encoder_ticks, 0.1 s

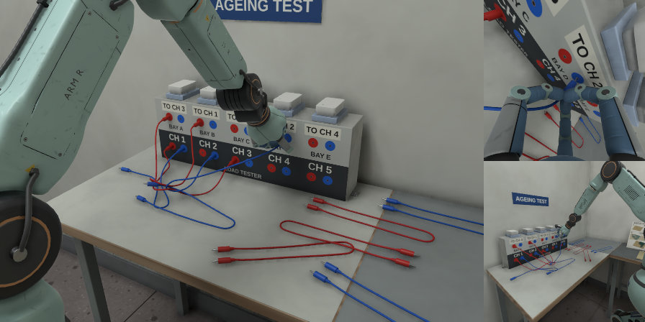R joints -2 25 105 -13 -5 70, 636 33 147, 71 6 -71, 44 -82 37, 1, tips 0 -9 133, 5 3 130, -8 7 133. Torso joints 218. Base. Camera -153 -468 546, 71 56 -43, 61 -79 -3
2021,2332,3246,1896,1986,2841,1,0,-9,133,5,3,130,-8,7,133,218,0,0,2048

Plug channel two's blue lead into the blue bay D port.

2022,2339,3234,1882,1991,2855,0,0,0,126,-2,-1,124,4,-2,123,218,0,0,2048
